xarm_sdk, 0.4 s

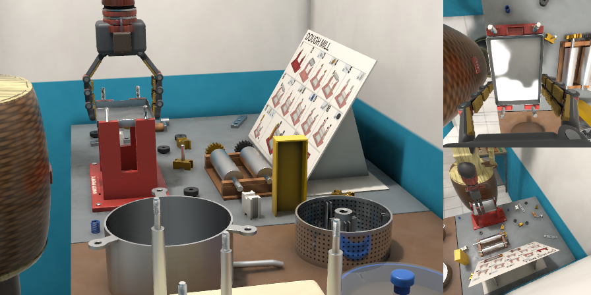R 348 -47 163, 0 0 -100, 99 -11 0, 109. Camera 126 -1412 523, 28 91 -30, 95 -30 -1
arm.set_servo_cartesian([348.0, -47.1, 163.3, -179.7, 0.0, 83.9])
arm.set_gripper_position(703)

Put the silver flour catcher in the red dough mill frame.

arm.set_servo_cartesian([349.3, -48.4, 90.6, -179.9, 0.0, 83.9])
arm.set_gripper_position(644)
